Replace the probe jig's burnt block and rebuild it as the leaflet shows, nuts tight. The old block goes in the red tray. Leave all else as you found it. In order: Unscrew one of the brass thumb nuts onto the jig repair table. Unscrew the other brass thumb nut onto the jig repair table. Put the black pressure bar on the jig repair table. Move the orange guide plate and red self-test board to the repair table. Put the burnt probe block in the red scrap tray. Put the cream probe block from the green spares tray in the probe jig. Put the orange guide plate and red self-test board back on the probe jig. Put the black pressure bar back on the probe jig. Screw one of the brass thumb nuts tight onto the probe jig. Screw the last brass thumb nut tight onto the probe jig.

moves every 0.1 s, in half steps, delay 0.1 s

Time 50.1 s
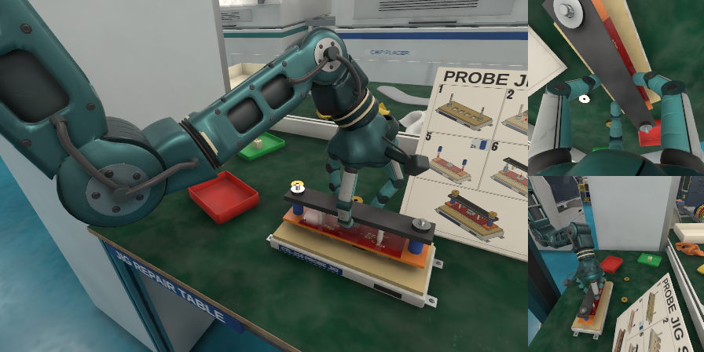C532 R531577346500600500400500503051t500469653i532519653m472516653e460534312

Rt500504497i487492496m505498497
Rt500508497i484491495m507497496
Rt500507497i485491495m508496496
R500500500t500506498i487492496m508497497
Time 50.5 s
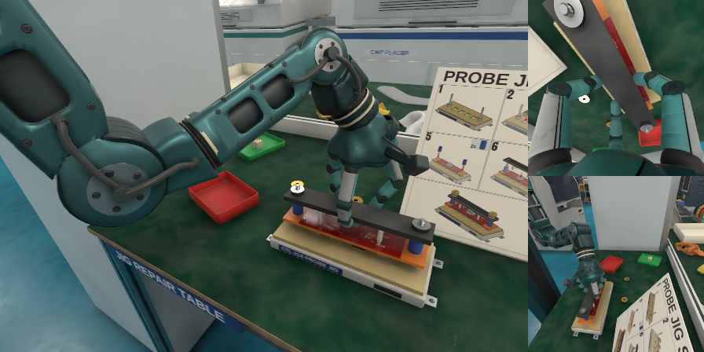C532 R531577346500600500400500503048t500470652i532518653m474515652e460534312

Rm507497498
R500496500i487492496m507498498
R500492500i487492496m507498498
R500484500i487492496m508498498
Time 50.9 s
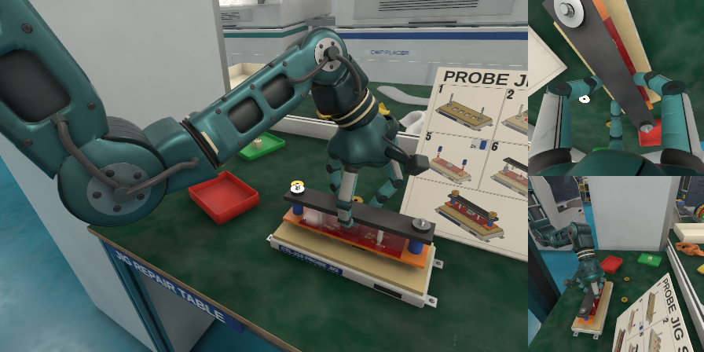C532 R532577346500600500400500503048t500470652i532518653m474515651e460534312

R500476500i487492496m508498498
R500470500m508499498
R500466500m508499498
R498464500i487492496m508499498
